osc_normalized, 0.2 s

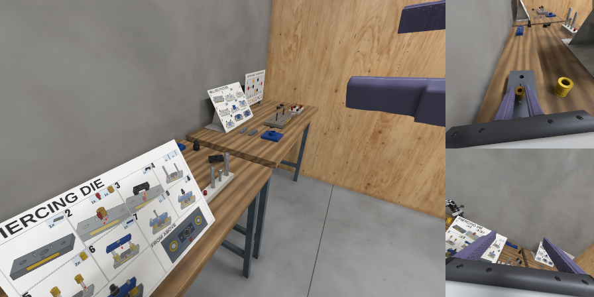R 370 -130 1395, 67 74 -7, 69 -59 42, 128. L 456 662 933, 75 -30 -59, -36 -93 3, 27. Base. Head 5 28. Camera 161 8 1399, 88 8 -47, 9 -100 0

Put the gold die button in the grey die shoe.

[0.000, 0.000, 0.000, 0.000, 0.000, 0.000, -1.00, -0.005, -0.004, -0.031, 0.023, -0.008, -0.003, 1.00, 0.000, 0.000, 0.000, 0.000, 0.000]
